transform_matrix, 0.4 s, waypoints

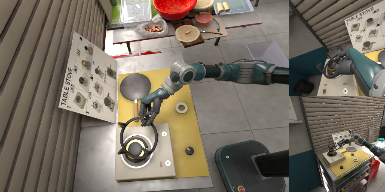R 650 -259 1057, 29 83 -48, 93 -37 -7, 0, tips 23 51 121, 22 62 125, 5 40 64, -11 44 114, -21 38 55. Base. Camera 638 -76 1622, 1 -47 -88, -97 19 -12
matrix: 0.234 0.927 0.293 0.650 0.427 -0.369 0.825 -0.259 0.873 -0.068 -0.482 1.057; gripper: 0.000; thumb: 0.023 0.051 0.121; index: 0.022 0.062 0.125; middle: 0.005 0.040 0.064; ring: -0.011 0.044 0.114; little: -0.021 0.038 0.055
base: 0.000 0.000 0.000

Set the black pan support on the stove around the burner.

matrix: 0.234 0.930 0.282 0.679 0.436 -0.360 0.825 -0.215 0.869 -0.070 -0.490 1.025; thumb: 0.023 0.062 0.115; index: 0.021 0.049 0.121; ring: -0.012 0.048 0.117
